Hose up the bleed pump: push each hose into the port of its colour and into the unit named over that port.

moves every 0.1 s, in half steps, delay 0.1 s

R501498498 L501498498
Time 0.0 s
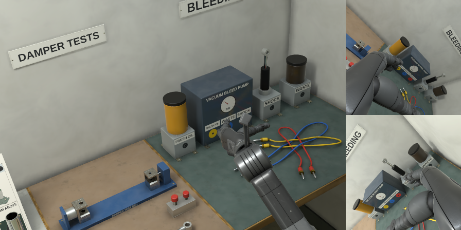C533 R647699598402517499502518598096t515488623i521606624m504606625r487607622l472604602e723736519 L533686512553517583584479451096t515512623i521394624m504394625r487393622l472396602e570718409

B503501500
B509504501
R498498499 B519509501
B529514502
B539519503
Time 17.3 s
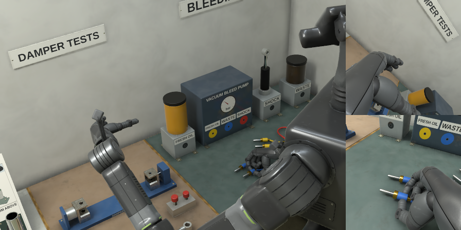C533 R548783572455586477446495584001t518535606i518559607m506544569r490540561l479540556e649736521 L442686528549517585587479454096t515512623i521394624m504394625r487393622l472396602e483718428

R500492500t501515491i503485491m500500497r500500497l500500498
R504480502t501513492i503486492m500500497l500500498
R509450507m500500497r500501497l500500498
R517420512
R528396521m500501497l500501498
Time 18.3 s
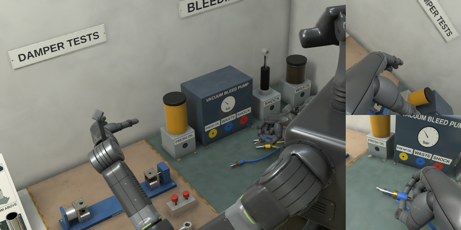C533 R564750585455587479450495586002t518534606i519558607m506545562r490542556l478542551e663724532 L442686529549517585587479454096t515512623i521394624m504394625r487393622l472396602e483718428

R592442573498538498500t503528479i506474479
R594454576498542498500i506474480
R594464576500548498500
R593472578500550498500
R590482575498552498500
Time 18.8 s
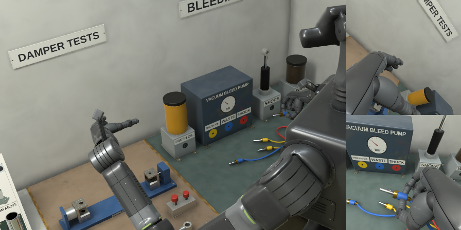C533 R584740602451587493479496598002t518535606i518559607m506545562r490543556l478542550e667721529 L442686529549517585587479454096t515512623i521394624m504394625r487393622l472396602e483718428

R586490575498552498500
R584498573498552498500
R580502572498550498500
R578508572498550498500
R576512576498552496500
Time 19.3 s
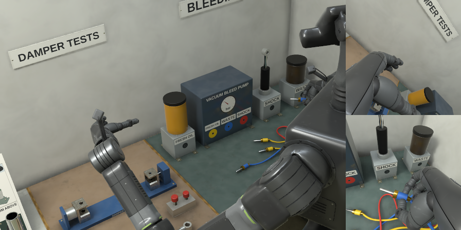C533 R606739622454588514525498597002t518535606i518559607m506545562r490543556l478542550e663725529 L442686529549517585587479454096t515512623i521394624m504394625r487393622l472396602e483718428

R576520576498552498500
R573526577498550498500e468512532
R571538579498550498500e465510538
R569548581498550498500e461510544
R563564582498550498500e450512548
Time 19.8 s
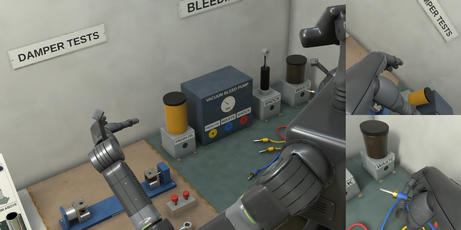C533 R625747642464589529563500578002t519535606i518559607m506545562r490543556l478542550e654728538 L442686529549517585587479454096t515512623i521394624m504394625r487393622l472396602e483718428

R555578581498548498500t503527480i506473479e443510552
R537594577500542498500
R520602571500536498500
R496588566500524498500
R480564564500514498500
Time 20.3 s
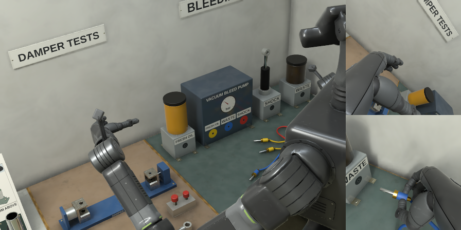C533 R633769661475589538584501554002t519535606i518559608m506545562r490543556l478542550e639730551 L442686529549518585587479455096t515512623i521394624m504394625r487393622l472396602e483718428

R478534548
R483514528
R491500511502500500500
Rt503524483i506476482
Rt502520486i505479485m500501498r500501498l500501499
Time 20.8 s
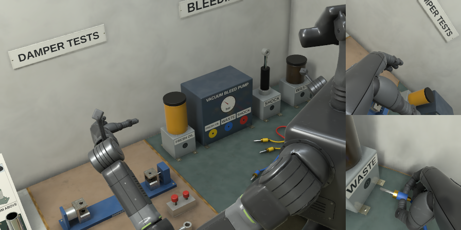C533 R630774668477589539586500551002t519535606i518559607m506545562r490543556l478542550e632727558 L442686529549517585587479454096t515512623i521394624m504394625r487393622l472396602e483718428

Rt501516490i504482489
Rt500512493i503486492
Rm500500501r499500500
hold
R498496496r500499501l501499501
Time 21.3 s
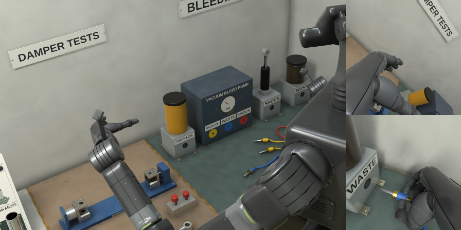C533 R630774668477589539586500551003t519534606i518558607m506546562r489544554l478543549e632727558 L442686529549517585587479454096t515512623i521394624m504394625r487393622l472396602e483718428

hold
hold
hold
hold
hold
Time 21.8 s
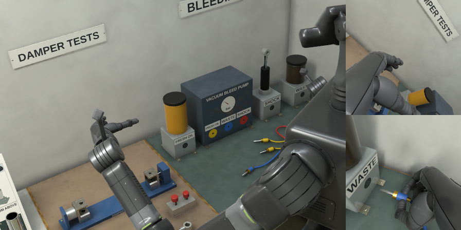C533 R630774668477589539586500551003t518534606i518558607m506546562r490543555l478542550e632727557 L442686529549517585587479454096t515512623i521394624m504394625r487393622l472396602e483718428

hold
hold
hold
hold
hold
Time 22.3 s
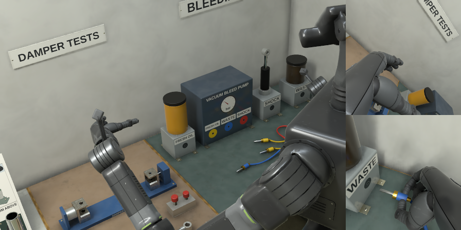C533 R630774668477589539586500551003t518534606i518558607m506546562r490543555l478542550e632727557 L442686529549517585587479454096t515512623i521394624m504394625r487393622l472396602e483718428

hold
hold
hold
hold
hold
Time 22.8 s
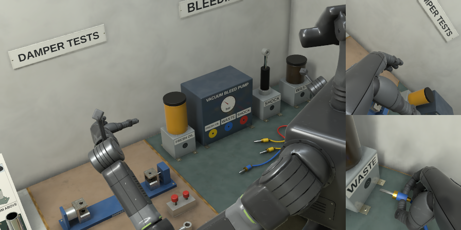C533 R630774668477589539586500551003t518534606i518558607m506546562r490543555l478542550e632727557 L442686529549517585587479454096t515512623i521394624m504394625r487393622l472396602e483718428

hold
hold
hold
hold
hold
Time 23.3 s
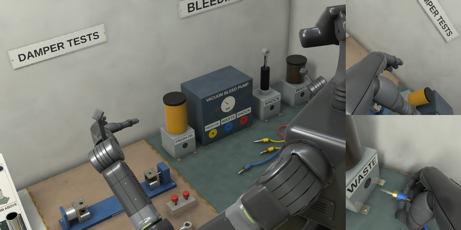C533 R630774668477589539586500551003t518534606i518558607m506546562r490543555l478542550e632727557 L442686529549517585587479454096t515512623i521394624m504394625r487393622l472396602e483718428

hold
hold
hold
R500496498
R500496502
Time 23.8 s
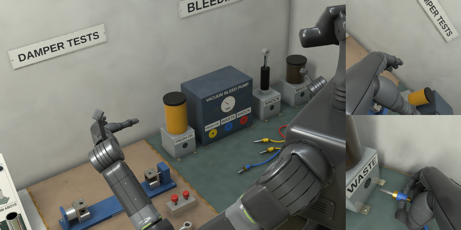C533 R630774668477589539586500551003t518534606i518558607m506546562r490543555l478542550e632727557 L442686529549517585587479454096t515512623i521394624m504394625r487393622l472396602e483718428

R497496506
R495496507500502500500
R495494509
R495494509500502500500
R495496509500502498500
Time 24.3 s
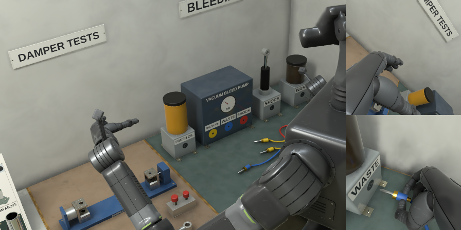C533 R629773670477589539586500550003t518534606i518558607m506546562r490543555l478542550e630726560 L442686529549517585587479454096t515512623i521394624m504394625r487393622l472396602e483718428

R493496509
R495496509500502500500
R495494509
R495496509
R493496509
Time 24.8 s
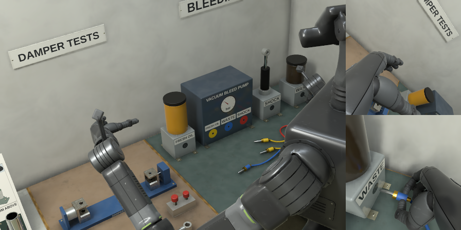C533 R628773673478589539587500549003t518534606i518558607m506546562r490543555l478542550e628724563 L442686529549517585587479454096t515512623i521394624m504394625r487393622l472396602e483718428

R493496509
R495496507
R495496507
R495496507
R495496505
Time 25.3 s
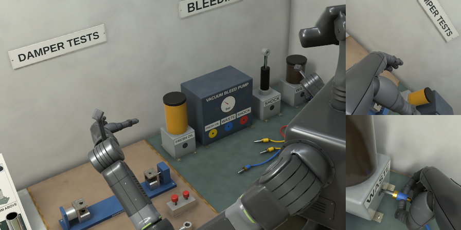C533 R626773675478589539587500549003t518534606i518558607m506546562r490543555l478542550e625723566 L442686529549517585587479454096t515512623i521394624m504394625r487393622l472396602e483718428

hold
hold
hold
R498496500500502500500
R496496503500504500500
R493496505502506500500
